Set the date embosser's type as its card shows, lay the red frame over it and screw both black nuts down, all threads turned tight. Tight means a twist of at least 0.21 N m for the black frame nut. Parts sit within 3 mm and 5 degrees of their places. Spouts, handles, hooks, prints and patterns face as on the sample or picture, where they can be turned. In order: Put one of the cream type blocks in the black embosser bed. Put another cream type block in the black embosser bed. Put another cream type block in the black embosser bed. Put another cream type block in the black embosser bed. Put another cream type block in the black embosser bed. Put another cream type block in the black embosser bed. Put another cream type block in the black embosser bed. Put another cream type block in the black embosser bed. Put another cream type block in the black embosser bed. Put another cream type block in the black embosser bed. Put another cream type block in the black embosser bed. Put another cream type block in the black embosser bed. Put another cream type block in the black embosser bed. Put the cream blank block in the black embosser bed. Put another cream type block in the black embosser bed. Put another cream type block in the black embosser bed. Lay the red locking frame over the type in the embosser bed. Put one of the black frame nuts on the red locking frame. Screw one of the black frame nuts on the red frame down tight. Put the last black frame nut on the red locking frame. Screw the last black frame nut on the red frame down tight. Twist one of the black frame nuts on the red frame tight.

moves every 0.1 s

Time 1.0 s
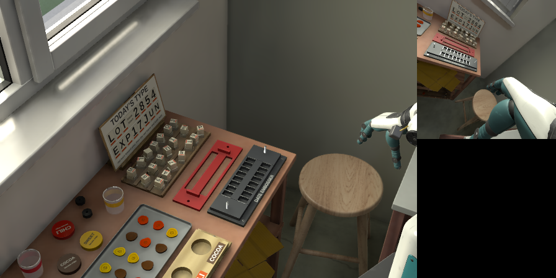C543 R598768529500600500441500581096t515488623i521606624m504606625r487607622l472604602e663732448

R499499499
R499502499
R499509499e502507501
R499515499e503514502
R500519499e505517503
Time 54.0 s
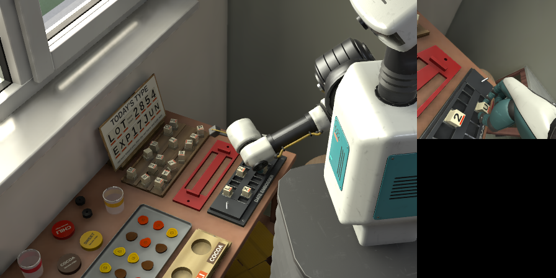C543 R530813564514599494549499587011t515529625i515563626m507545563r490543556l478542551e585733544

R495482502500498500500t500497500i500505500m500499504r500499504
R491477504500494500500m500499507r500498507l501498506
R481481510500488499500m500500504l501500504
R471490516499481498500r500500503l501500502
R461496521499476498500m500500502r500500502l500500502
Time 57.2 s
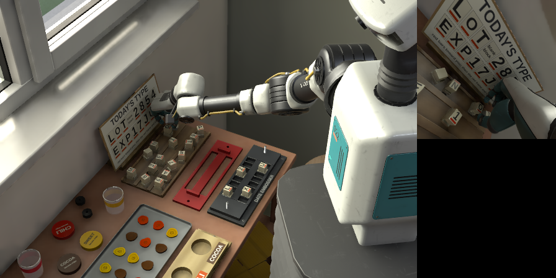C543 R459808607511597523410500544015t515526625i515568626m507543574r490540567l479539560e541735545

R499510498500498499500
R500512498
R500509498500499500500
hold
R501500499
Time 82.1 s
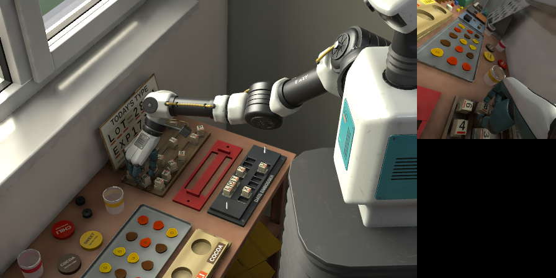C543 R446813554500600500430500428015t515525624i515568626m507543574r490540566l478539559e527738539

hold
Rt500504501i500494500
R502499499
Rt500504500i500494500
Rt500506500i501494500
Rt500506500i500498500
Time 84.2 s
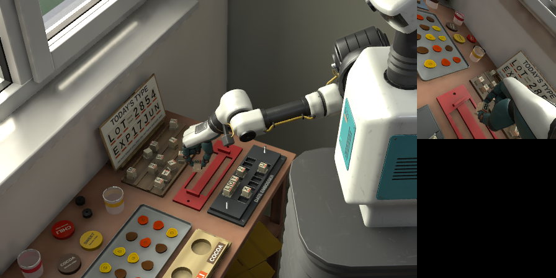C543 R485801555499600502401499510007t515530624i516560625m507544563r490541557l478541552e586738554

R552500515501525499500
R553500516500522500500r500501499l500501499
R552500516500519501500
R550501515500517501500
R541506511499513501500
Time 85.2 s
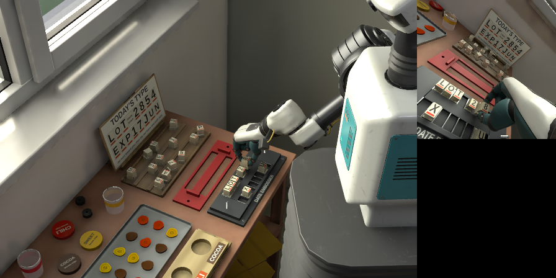C543 R517808565499600502412498548007t515530624i516560625m507545563r490542556l478542551e608718561

hold
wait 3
R499499499
R497500499
hold
hold
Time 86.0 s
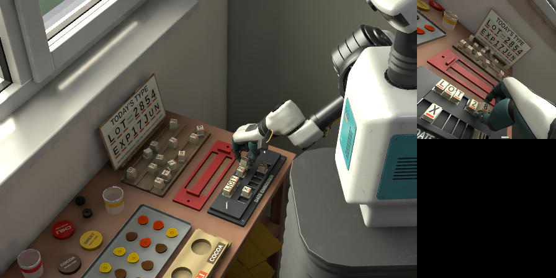C543 R517808565499600502412498548007t515530624i516560625m507545563r490542556l478542551e608720560

hold
R499500499
R499502500
R499504500
R499506499
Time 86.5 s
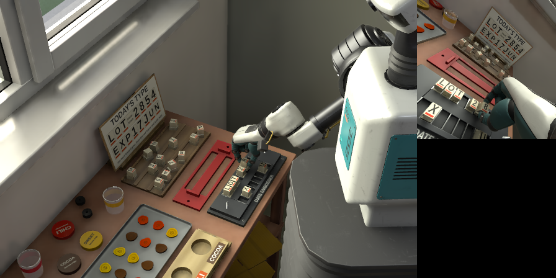C543 R517810565499600502412498548007t515530624i516560625m507545563r490542556l478542551e608721559

R499506499
R499506499
R499506499
R499506499
R499503499
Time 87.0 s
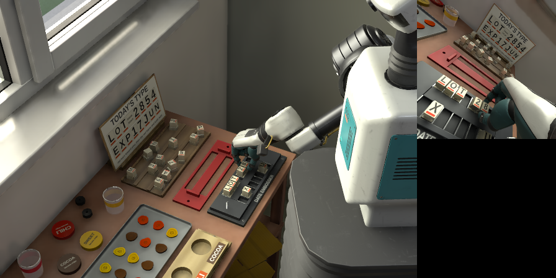C543 R517813565499600502412498548007t515530624i516560625m507545563r490542556l478542551e608726554

hold
hold
Rt501508498i501493498
R499498499t500501500i500499500
R499497499t500498500i500502500
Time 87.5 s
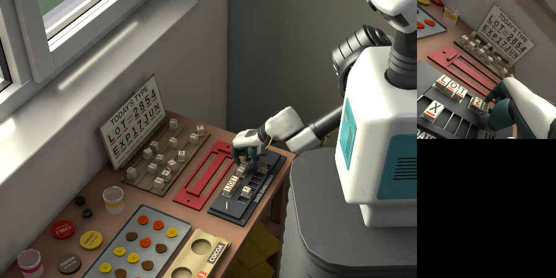C543 R516813565499600502412498548008t515530625i515561626m507545563r490542556l478542551e608726554

R499497499t500496500i500504500
R500494499t500495500i500506500m500500502r500499502l500499501
R499490500m500497504r500497503l501497503
R496482501500501500500t500499500m499499509r500499506l501498506
R490477503m499499507r500499504l500500504
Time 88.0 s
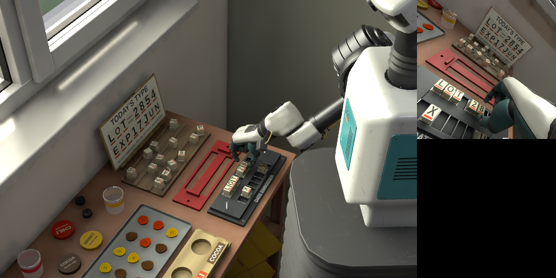C543 R516808565499600502413498549015t515525625i515568626m506542569r490540561l478540555e608722558

R480482508m500500503r500500503l500500503
R470491514500501499500m500500502r500500502l500500502
R462497519500503499500m500500502r500500502
R456498521500503500500r500500502l500500502
R454498522500503500500m500501502r500500502
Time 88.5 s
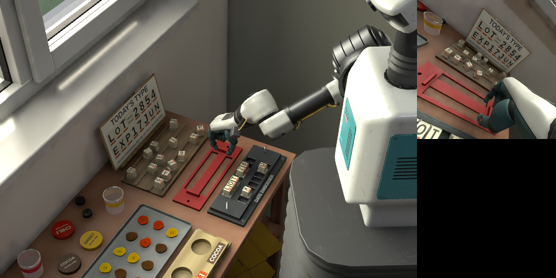C543 R498805574499600501414499552015t515525625i516568626m506542573r490540564l478540558e596725562

R454498522500502500500r500500502l501500501
R454498522500502500500
R454498522500503500500r500500501l501499501
R455499522500503500500
R456499522500503500500
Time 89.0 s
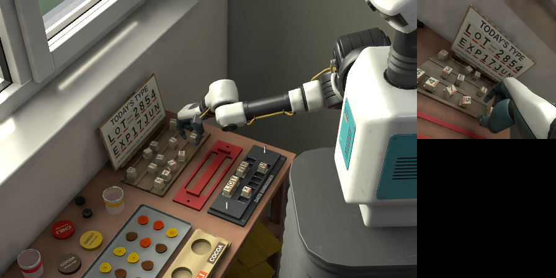C543 R475805586500600500417500556015t515525625i516568626m506543574r490540566l479539560e576738556

R461502519
R469506515500502500500
R480507509
R490505504501501500500
R497502501
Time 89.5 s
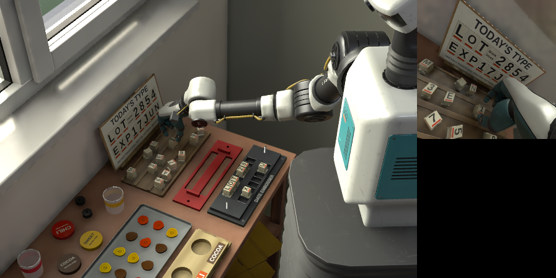C543 R463808592500600500418500558015t515525625i516568626m506543574r490540566l479539560e558743549

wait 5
R501498499
hold
hold
hold
R501504500500501500500
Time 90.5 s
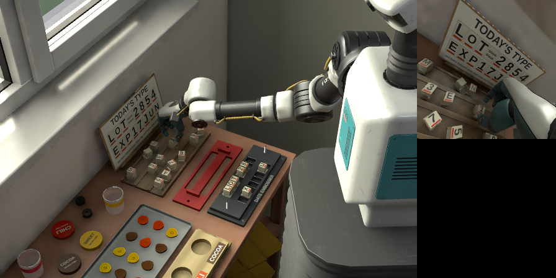C543 R463808592500600500418500558015t515525625i516568626m506543574r490540566l479539560e557743549

R502510500
R502512499500501500500
R501509499
R500505499
hold
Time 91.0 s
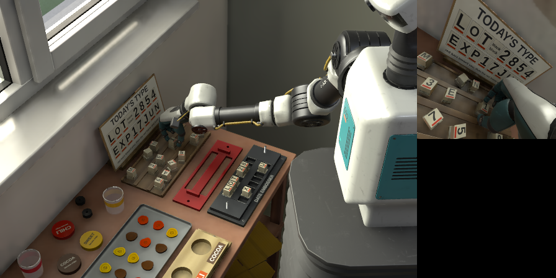C543 R464813592500600500419500559015t515525625i516568626m506543574r490540566l479539560e555745547

hold
hold
Rt500506500i500494500
R500499499
R500500499t500506500i500494500
Rt500505500i500493500
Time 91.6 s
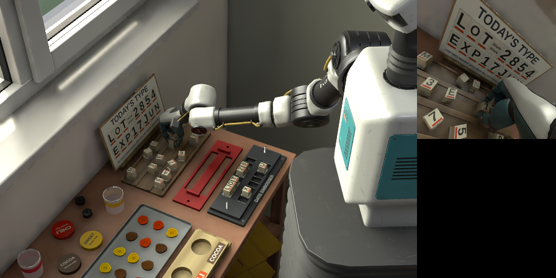C543 R464814592500600500419500559008t515530625i515563626m506543574r490540566l479539560e555745546

Rt500503499i500495499
R501497500t501509497i501491497m500500498r500500498l500500498
R501493500t502514495i503486494m500500497r500500497
R501487499t502516495m500500497r500500497l501500497
R501477498i502485495m500500497r500500497
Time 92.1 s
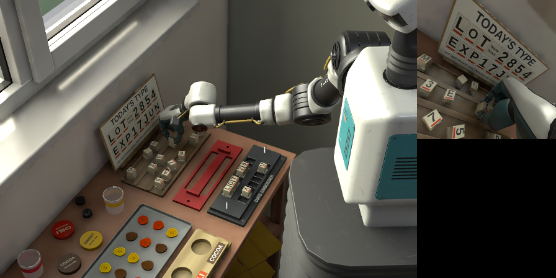C543 R464811592500600500419500559006t515531624i516561625m506544571r490540563l479539557e556744547

R503469497m500500497r500500497l501501497
R508470494m500500497r500500497
R517481487500499500500m500500497r500500497l500500498
R528491479500498500500m500500497r500501497l500500498
R537496472500497500500
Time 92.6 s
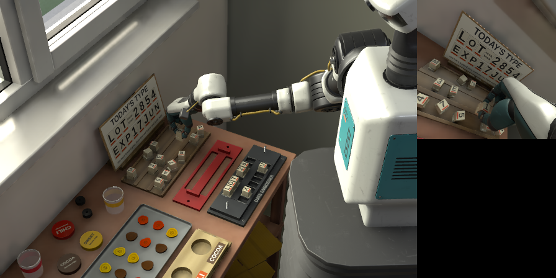C543 R472801587500600501418499557006t515531624i515561626m507544566r490540559l479540553e568740555

R543498468500497500500m500500497r500501498l500501498
R545499466500497500500
R545499465500497500500
R545499465500497500500m500501498r499501499l500501499
R545499466500497500500
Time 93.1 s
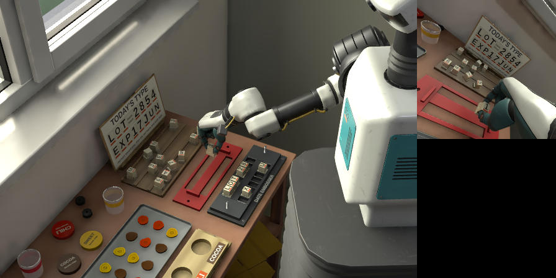C543 R495801569499600502415498553006t515531624i515561626m507544563r490541557l478541552e592730560

R545499466500497500500
R544499466500497500500r500502499
R544500466500497499500
R539501469500498499500
R533503474500498500500
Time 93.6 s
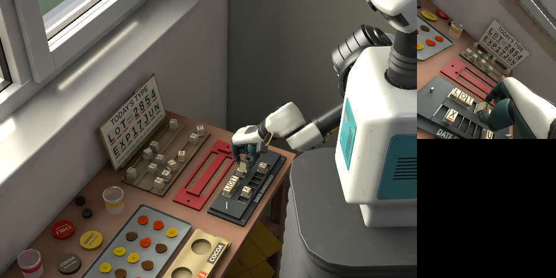C543 R517801553499600502413498549007t515531624i515561626m507545562r490543556l478541551e611723555

R522509482
R512516489
R504516495
R500511498
R499505499
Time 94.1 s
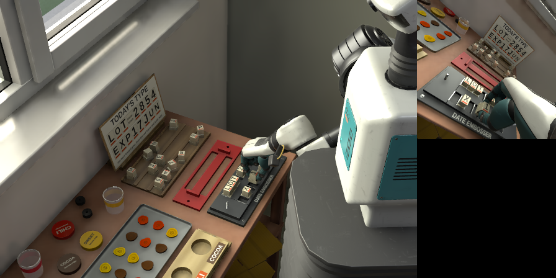C543 R522808549499600502412498548007t515531624i515561626m507545562r490543556l478541551e618728543

hold
hold
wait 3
R498500499
hold
hold
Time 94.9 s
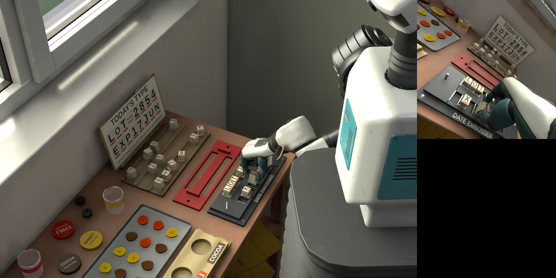C543 R522808549499600502412498548007t515531624i515561626m507545562r490543556l478541551e618729543

hold
R499500499
R499502499500499500500
R499504499
R499505498
R499506498
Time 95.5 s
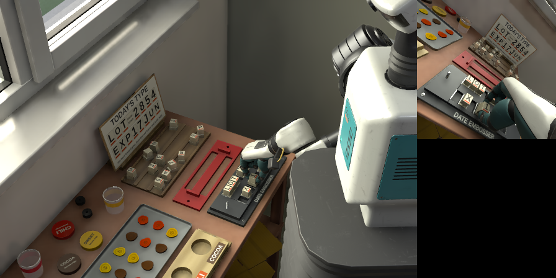C543 R522810549499600502412498547007t515531624i515561626m507545562r490543556l478541551e617730541

R499506499
R499506500
R499506499
hold
hold
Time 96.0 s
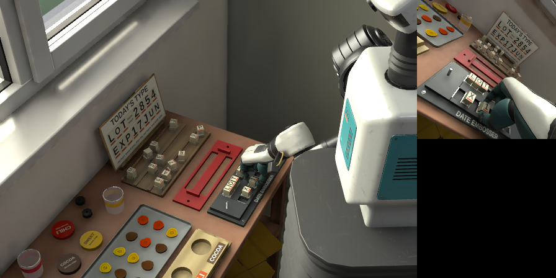C543 R522813549499600502412498547007t515531624i515561626m507545562r490543556l478541551e617732538

hold
Rt500508498i501492498
R499498499t499500500i500499500
R499497499t500498500i500502500
R499497499t501496500i500504500
R499494499t501495500i500506500m500500502r500499502l500499502
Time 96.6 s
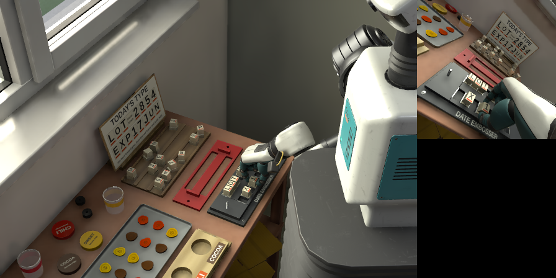C543 R522813549499600502412498547010t515529624i515563626m507545562r490543556l478541551e617732539

R499490500m500497504r500497503l501497503
R495482501t500499500m500499507r500499505l500498505
R490478503m500500506r500499503l500499503
R479482506499498500500i500500499m500500505r500501504l500500502
R469490510498497500500m499500505r500500504l501500502
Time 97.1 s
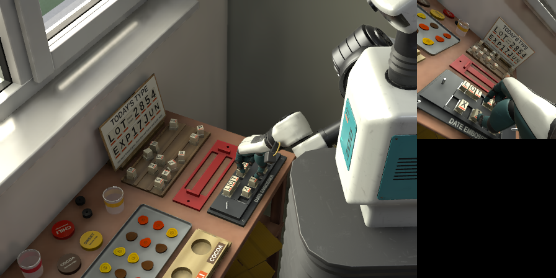C543 R518805551499600501412498547015t515526624i515568626m507543570r490541561l478539556e614728547

R458496514497496501500m500500502
R453498517497496501500m500500502l501500502
R450499518498496501500m500501502r500500502l500500502
R450498517498496501500
R451498517497496501500r500499501
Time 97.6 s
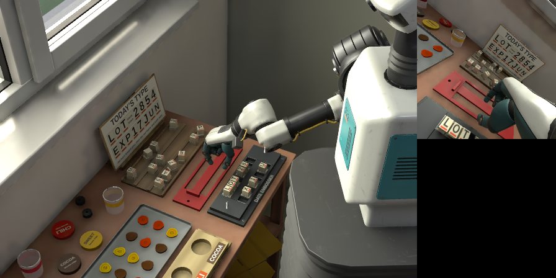C543 R495805559497600496409499540015t515526624i515568625m506544574r490541566l479539559e596735553

R451498517497496501500
R451499517497496501500
R450499517497495501500
R452499517498495501500
R452498517498496501500
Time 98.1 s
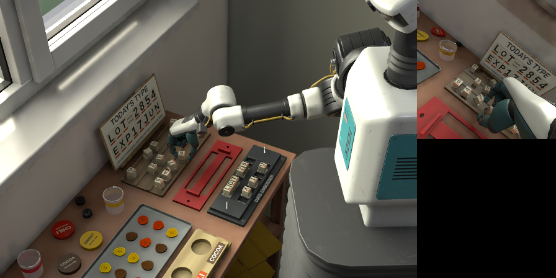C543 R470805569496599490406500533015t515526624i515568625m506544575r490540566l478539559e573742552

R458502515498497501500
R466506512498497501500
R479507507
R490505503500499500500
R497502500
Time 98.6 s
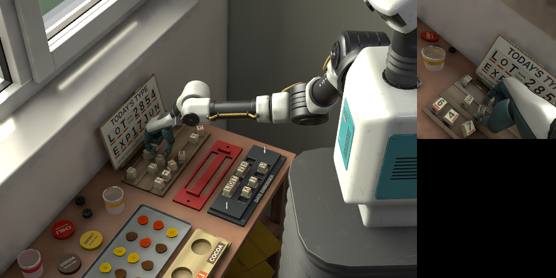C543 R455808574496599486404501529015t515526624i515568625m506544575r490540566l478539559e554744547

hold
R501499499
hold
hold
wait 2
R502498499
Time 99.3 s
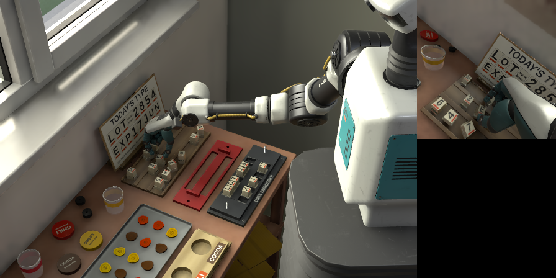C543 R455809574496599487404500529015t515526624i515568625m506544575r490540566l478539559e554744547

hold
hold
hold
R500503499
R500509499
R500512499500501500500
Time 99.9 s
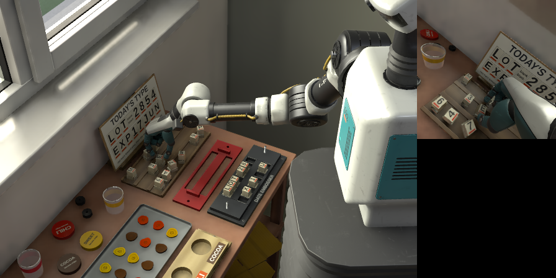C543 R455811574496599487404500529015t515526624i515568625m506544575r490540566l478539559e554745546

R500509499
R500504499
hold
R501499499
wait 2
Rt500505500i500497500
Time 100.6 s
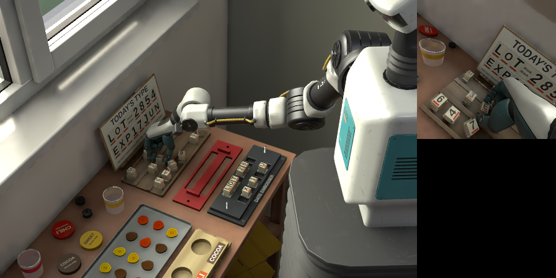C543 R455814574496599487404500530015t515526624i515568625m506544575r490540566l478539559e552745545

R500499499
Rt500505500i500496500
R500499499t500504500i500496500
Rt500504500
R501497499t500501500i499500500
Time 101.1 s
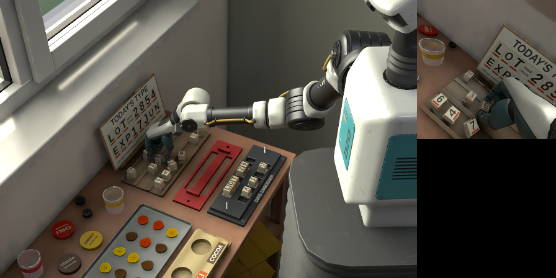C543 R455814574496599487404500530007t515532625i515564625m506544575r490540566l478539559e552745544

R501493499t500505498i500495498m500500499r500500499
R501487499t501511496i502489497m500500497r500500497l501501498
R501476499t501514495i502487496
R502469498t501513496m500500497r500500497l501501497
R509472494500501500500i502487496m500500497r500500497
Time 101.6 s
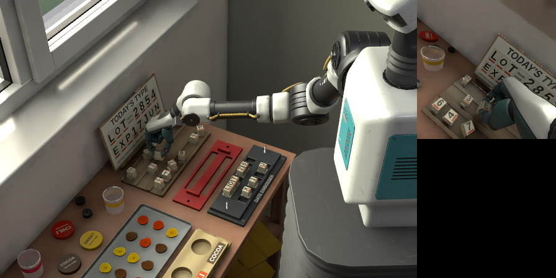C543 R455806574496599487405500530005t515534624i515563625m506544572r490540563l479540557e556744548

R517482489m500500497l500500498
R529490481500503500500m500500497r500500497l500500498
R538495475500504501500
R545499470500504501500m500500497r500501497l500501498
R547499469500504500500
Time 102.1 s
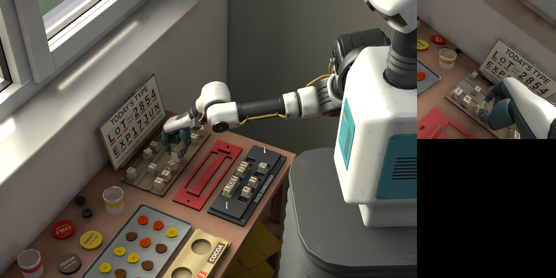C543 R470801564494599487406499535005t515533624i516563625m507544567r490540559l479540554e575741553

R547499469500504500500m500500497r500501498l500501498
R546499469500505500500
R546500469500505500500m500500497r499501498l500501498
R546499468500504500500
R546499469500504499500
